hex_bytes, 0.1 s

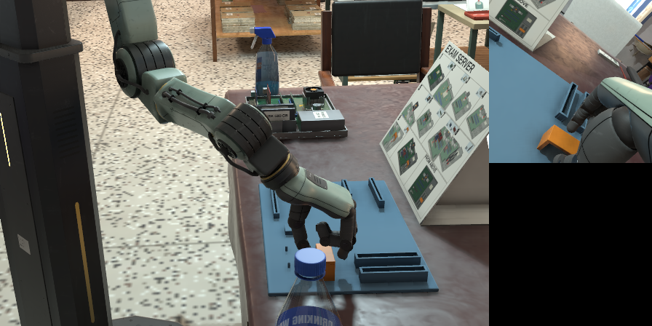R 124 578 953, 5 100 0, 100 -5 -2, 22, tips 20 28 148, 20 85 150, 8 53 89, -13 48 80. Base. Camera 1398, -1 40 92, 100 2 0

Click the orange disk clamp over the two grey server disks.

800800800800800800DC17FA8138008007EB800800800800800800800800800800
